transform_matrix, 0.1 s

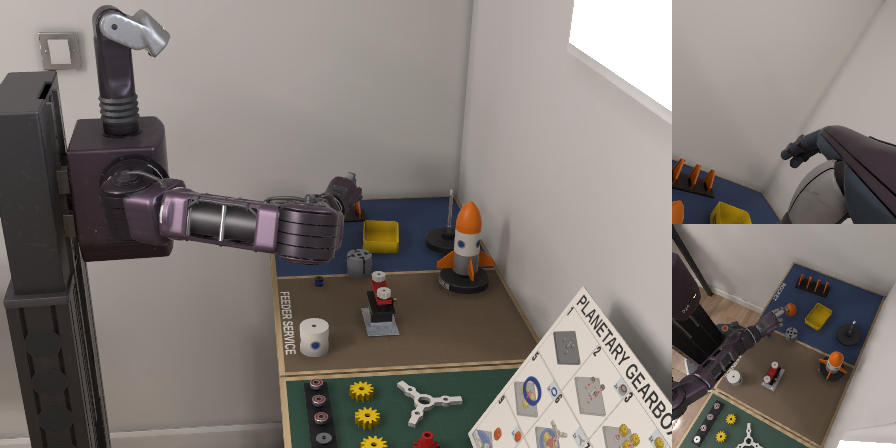R 460 87 169, 26 66 -70, 43 57 70, 77, tips 13 -6 104, 20 84 105, 5 84 105, -9 34 55, -18 33 50. Base. Camera 182 -1434 873, 16 89 -44, 99 -17 1
matrix: -0.862 0.433 0.262 0.460 0.488 0.570 0.661 0.087 0.137 0.698 -0.703 0.169; gripper: 0.077; thumb: 0.013 -0.006 0.104; index: 0.020 0.084 0.105; middle: 0.005 0.084 0.105; ring: -0.009 0.034 0.055; little: -0.018 0.033 0.050
base: 0.000 0.000 0.000

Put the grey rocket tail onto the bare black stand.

matrix: -0.668 0.707 0.232 0.476 0.615 0.350 0.706 0.081 0.418 0.615 -0.669 0.155
